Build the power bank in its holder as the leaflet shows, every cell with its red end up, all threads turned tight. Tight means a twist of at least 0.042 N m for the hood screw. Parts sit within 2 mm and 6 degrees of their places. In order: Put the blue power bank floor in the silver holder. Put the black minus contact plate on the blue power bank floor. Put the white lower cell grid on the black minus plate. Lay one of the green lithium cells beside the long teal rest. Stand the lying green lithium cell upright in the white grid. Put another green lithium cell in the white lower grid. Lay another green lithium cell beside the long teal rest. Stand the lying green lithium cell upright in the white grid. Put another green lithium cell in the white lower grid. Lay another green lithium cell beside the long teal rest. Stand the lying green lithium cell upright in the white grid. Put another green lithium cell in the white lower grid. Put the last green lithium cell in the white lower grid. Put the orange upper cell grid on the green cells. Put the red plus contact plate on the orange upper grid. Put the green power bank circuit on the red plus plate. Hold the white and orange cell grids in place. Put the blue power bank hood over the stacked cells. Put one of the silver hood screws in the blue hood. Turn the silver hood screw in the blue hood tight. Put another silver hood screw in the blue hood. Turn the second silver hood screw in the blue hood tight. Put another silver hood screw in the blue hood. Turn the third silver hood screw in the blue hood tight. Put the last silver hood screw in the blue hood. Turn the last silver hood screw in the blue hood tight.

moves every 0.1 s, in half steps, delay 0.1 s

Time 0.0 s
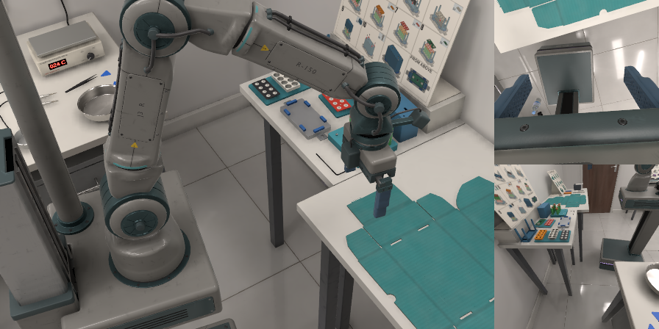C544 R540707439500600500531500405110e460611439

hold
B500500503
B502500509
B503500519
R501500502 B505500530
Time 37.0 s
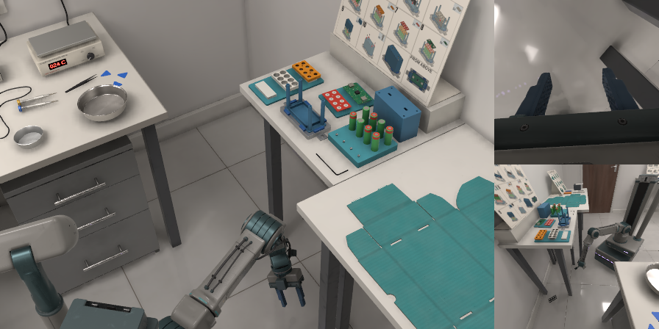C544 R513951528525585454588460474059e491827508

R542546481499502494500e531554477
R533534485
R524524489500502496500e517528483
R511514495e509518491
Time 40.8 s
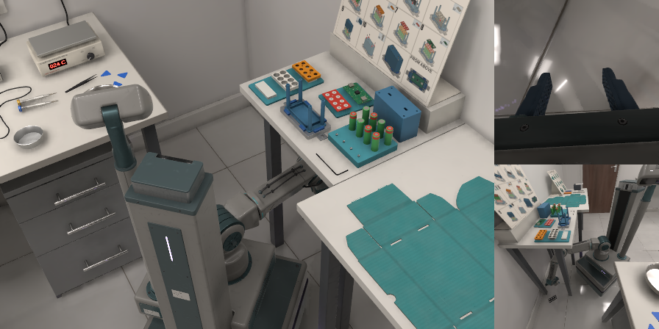C544 R551963611519589458585464462059e530841584

R439522621537496518500e507544486
R445510627540498519500e507544481
R455498620539502517500e507540481
R470490602535504514500e507534481
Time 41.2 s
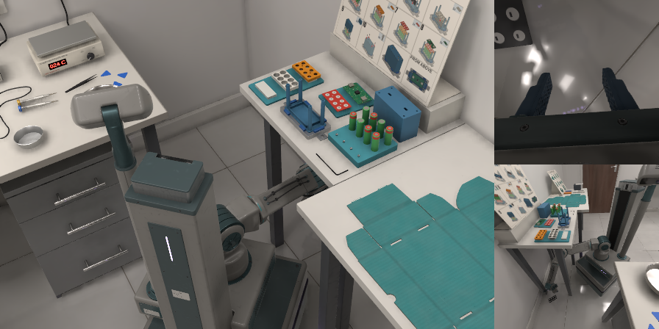C544 R539966636507598482589486458059e531850581

R483486581529504511500e506526484
R491488553520504506500e506518484
R497494526e503510492
Re501502497
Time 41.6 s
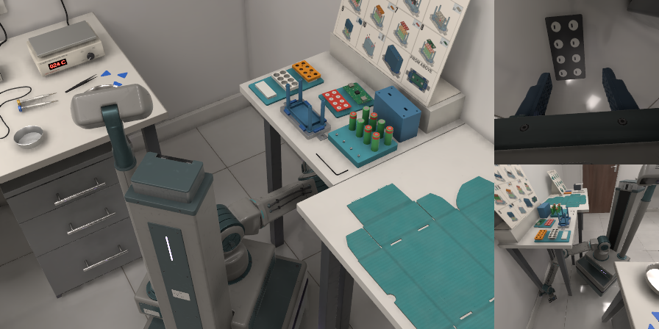C544 R535964650500600499589499454059e532854579

hold
hold
R500502500500500500496
R496512502501500502500
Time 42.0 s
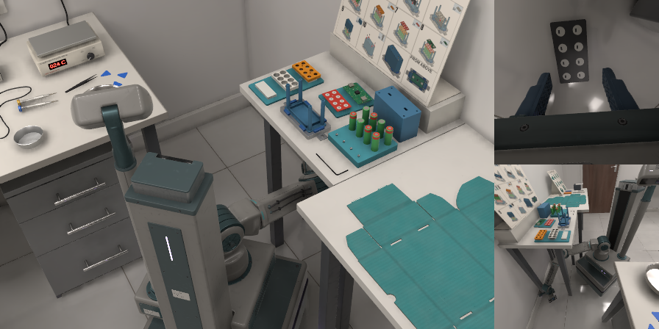C544 R535964650500600500589500454058e532854579

R492522502
R492534502
R496538500
R497534499
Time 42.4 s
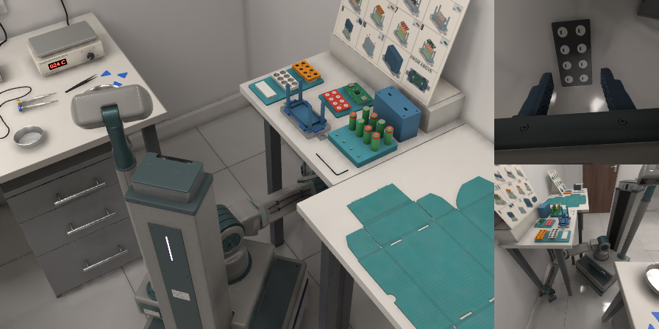C544 R534969651499600500589501454055e529859580

R500526500
R501514502
R498506501
hold
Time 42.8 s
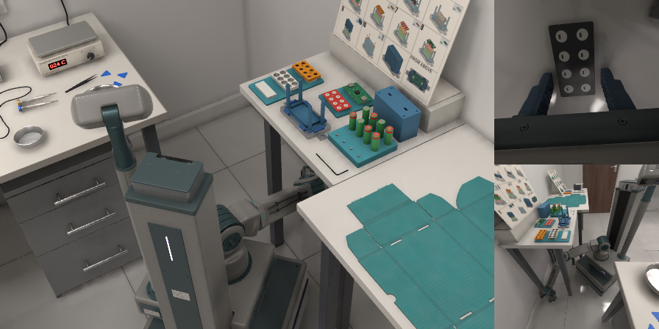C544 R534974651499600500589500453055e527862581

hold
hold
hold
R500504500
R500508500
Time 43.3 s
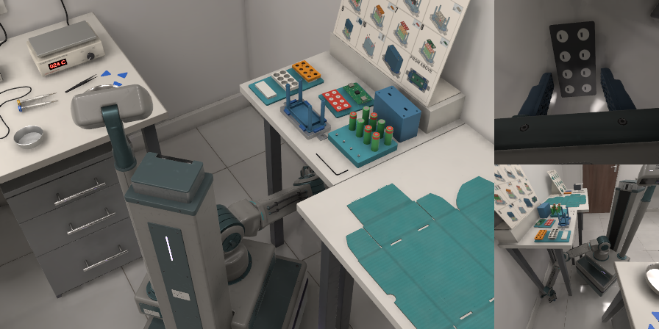C544 R534974651499600500589500453055e527862581

R500510500
hold
R500502500
R500500500
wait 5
R500500500500500500488
hold
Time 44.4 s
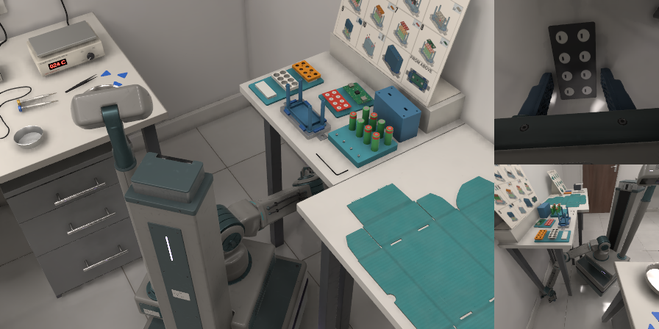C544 R533975651499600500589500453055e527863581

hold
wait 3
R500490500
R500478500
R500470500
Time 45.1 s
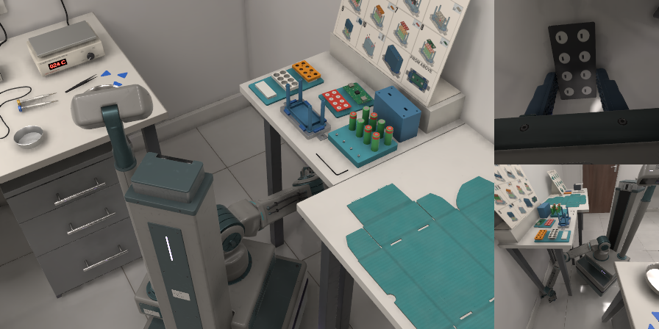C544 R533974651499600500589500453045e528861581

R499470498
R500468500
R500468500
R500470500
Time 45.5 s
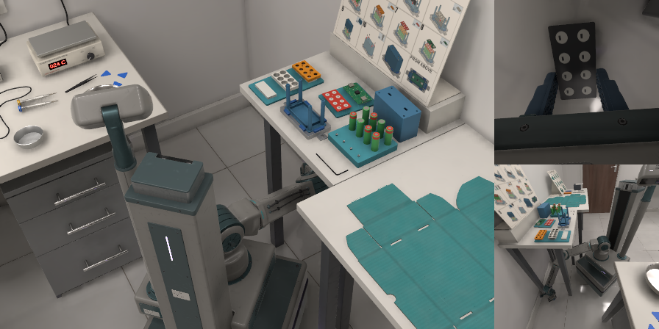C544 R533968651500600500589500454045e530855580

R500476500
R500486500
hold
hold
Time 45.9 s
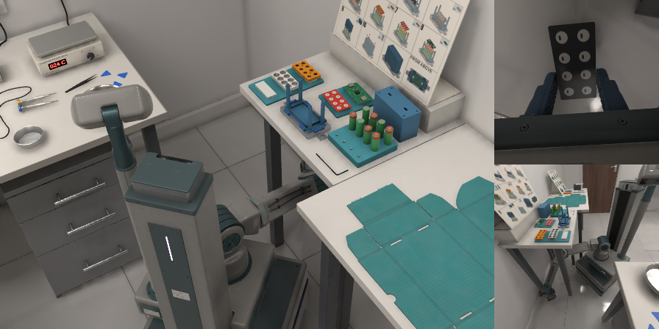C544 R534963651499600500589500453045e531852580

hold
R501500493498500501500
R511506462489496496500
R530512404475490489500e520486477
R550514338458486486500
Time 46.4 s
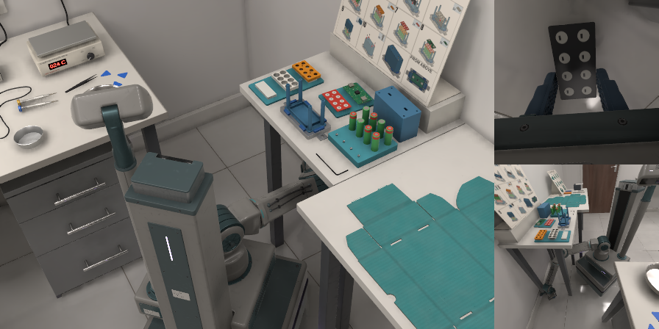C544 R536965642503600492590494457045e533851578

R569506278444484484500
R575492244437484483500e537448452
R571474242435486484500e534454451
R558462270443492487500e528462456
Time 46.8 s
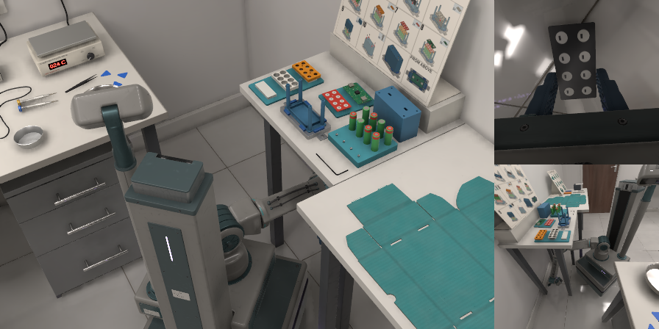C544 R551964593518587454592468475045e541841568

R539464332456496492500e518470467
R519474409476498496500
R506490466
R501498493496500500500
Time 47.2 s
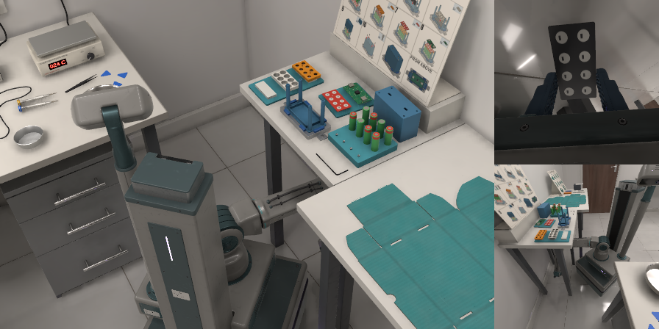C544 R557959570522576438591460484045e544837563

hold
hold
B497500503
B488500511
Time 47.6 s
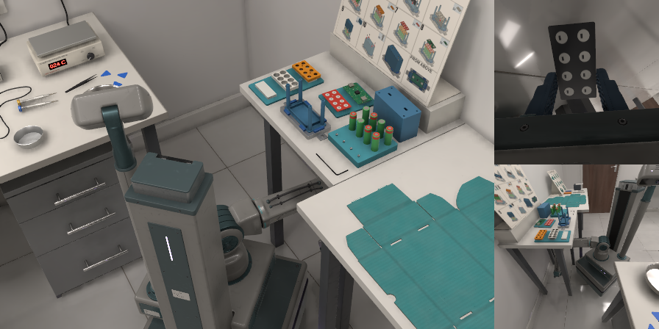C544 R557959570522575437591460485045e544837563

B473499524
R499498503 B459499537
B448498546
B441497552
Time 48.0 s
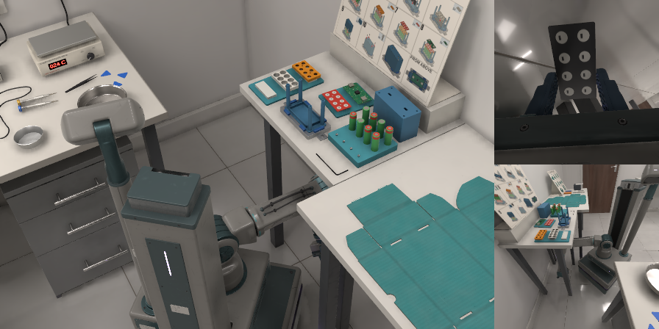C544 R546959564528575440592460493045e534837557

B438497555
B441497552
B448498545
B458498537
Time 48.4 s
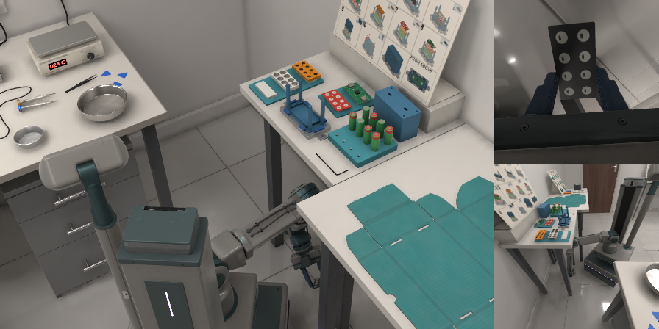C544 R531959554537575445592460507045e519837545

B470499524
B486499511
R502500499
hold
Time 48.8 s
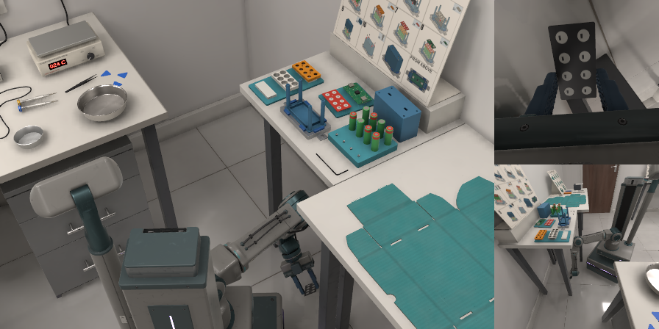C544 R526959550539575447591460512045e515837540

hold
hold
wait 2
R498498501
R495492503
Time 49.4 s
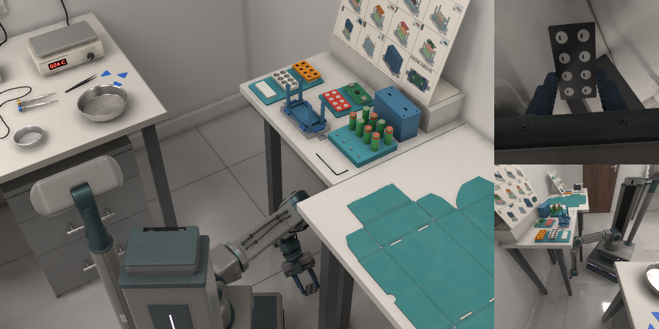C544 R527958550539575446591460511045e516837540

R490486507503500501500e492480511
R485480511504502503500e487468515
R481472511504502505500
R475466514506504504500e480452518
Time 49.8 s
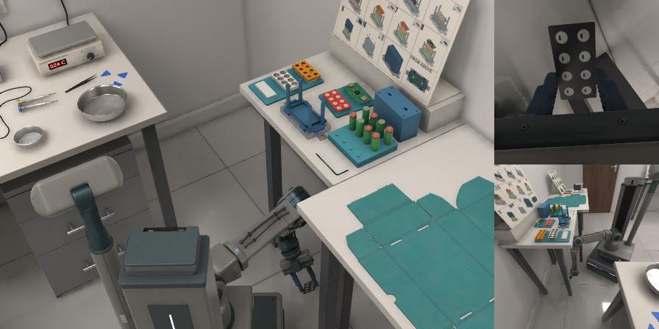C544 R524955552538576448592461510045e514831542

R469462514506506504500e473442522
R465452519507506506500e470436521
R462446518508508507500e468430517
R455442517510510507500e461424516
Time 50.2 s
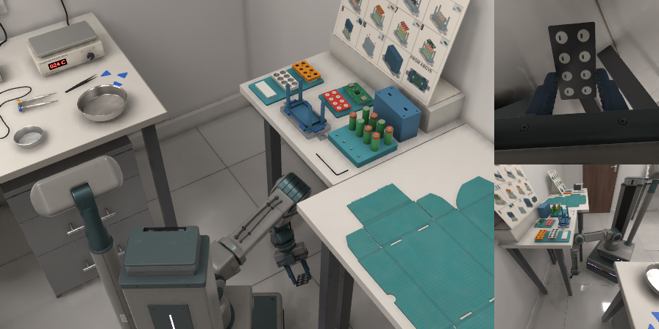C544 R517946555533580450593464505045e508818546

R450436517510512507500e454418515
R446430516511514506500e451410508
R440424517512518507500e448408502
R433420513515522508500e444404493
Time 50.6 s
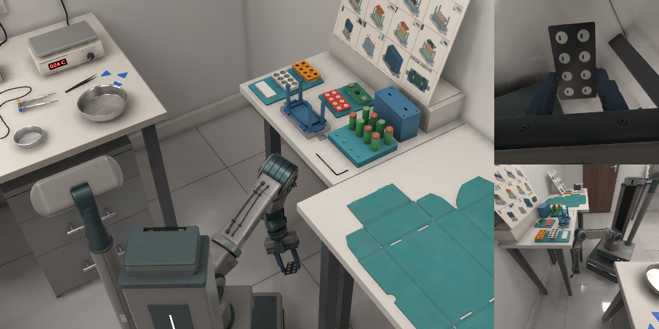C544 R506933558525585455595469494045e497800548

R428418511515526508500e437402488
R423416510517530508500e433404480
R417412508516534506500e429404471
R412412506518538505500e424406465
